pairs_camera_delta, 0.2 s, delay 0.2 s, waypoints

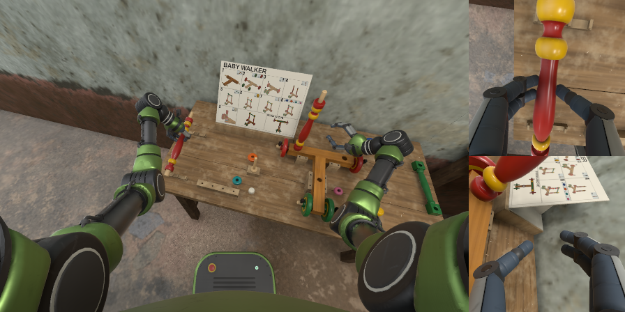R 437 -107 850, -52 -55 65, 16 -82 -56, 40, tips 0 -29 145, 12 27 147, -12 28 147. L -260 -84 932, 1 44 90, 97 21 -12, 22, tips 0 20 144, 12 -18 147, -12 -20 146. Base. Head 0 57. Camera 841, 0 -54 -84

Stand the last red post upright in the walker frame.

R: position x=+16 y=-9 z=+15 rotation rx=-6.7 ry=+10.0 rz=-23.9 grip=+1 thumb thumb_x=+0 thumb_y=+0 thumb_z=+0 index index_x=+0 index_y=+0 index_z=+0 middle middle_x=+0 middle_y=+1 middle_z=+0 | L: position x=+74 y=-39 z=-99 rotation rx=+16.9 ry=-1.1 rz=-5.4 grip=-15 thumb thumb_x=+0 thumb_y=-28 thumb_z=-14 index index_x=+0 index_y=+24 index_z=-11 middle middle_x=+0 middle_y=+24 middle_z=-10 | base forward=+0 left=-1 turn_left=+0.0
